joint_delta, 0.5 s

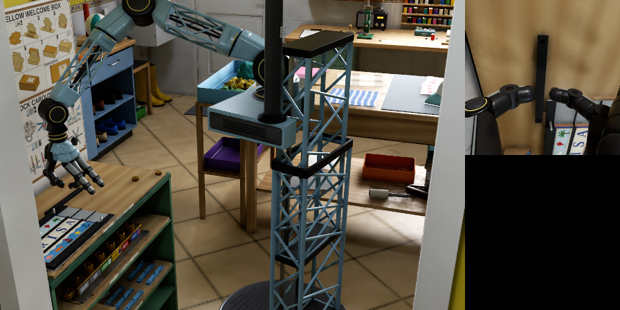R joints -21 64 34 87 -43 45 -124, 596 503 62, -5 -1 -100, -96 -27 5, 20, tips 0 -23 158, 30 124 157, 0 20 160, -30 125 157. Torso joints 687. Base. Camera -979 1643 978, 55 -74 -40, -80 -59 -1

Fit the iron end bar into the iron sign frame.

R488515496486498499503501t500500500i500500500m500500500r500500500 B500500500
